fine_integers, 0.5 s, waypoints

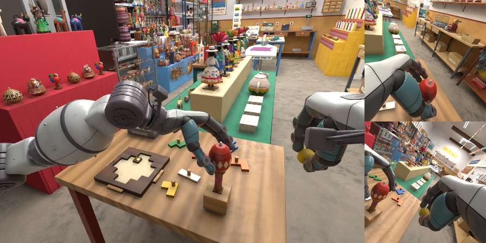R 631 -403 248, 33 9 -94, 90 27 35, 18, tips 21 38 153, 33 77 154, 9 77 154. L 656 -226 167, -7 -69 -72, -100 8 1, 78, tips 22 -8 154, 34 -107 155, 9 -107 155. Base. Camera 275 -347 470, 77 45 -46, 48 -87 -4
63129,-40292,24827,17233,23253,4056,1838,2120,3779,15350,3322,7656,15413,906,7658,15412,65596,-22594,16721,16840,-18233,6724,7808,2173,-808,15367,3403,-10658,15468,902,-10654,15490,0,0,0

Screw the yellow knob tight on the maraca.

63503,-37610,25065,17159,23760,3512,328,2156,5476,14856,3256,7010,15201,911,6763,15028,65950,-16794,20278,16837,-18232,6725,7837,2184,-751,15365,3399,-10706,15466,897,-10704,15493,-14,1,-1
